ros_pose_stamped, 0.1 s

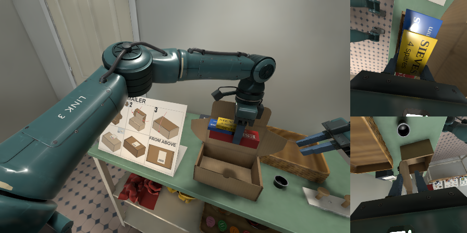R 578 -223 196, 1 70 -71, -100 1 -1, 32. L 519 -15 229, 0 1 -100, 100 2 0, 49. Base. Camera 113 34 509, 79 33 -51, 38 -92 0
right_pose: {position: {x: 0.5783, y: -0.2228, z: 0.1962}, orientation: {x: -0.653, y: 0.656, z: 0.264, w: 0.272}}
right_gripper: {position: 0.0320}
left_pose: {position: {x: 0.5193, y: -0.0154, z: 0.2286}, orientation: {x: -0.699, y: -0.715, z: -0.005, w: 0.002}}
left_gripper: {position: 0.0490}
base: {forward: 0.0000, left: 0.0000, turn_left: 0.000}

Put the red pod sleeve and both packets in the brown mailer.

right_pose: {position: {x: 0.6021, y: -0.2227, z: 0.1972}, orientation: {x: -0.653, y: 0.657, z: 0.261, w: 0.272}}
left_pose: {position: {x: 0.5257, y: -0.0256, z: 0.1826}, orientation: {x: -0.712, y: -0.702, z: -0.003, w: -0.002}}
left_gripper: {position: 0.0406}
base: {forward: -0.0001, left: 0.0001, turn_left: 0.000}
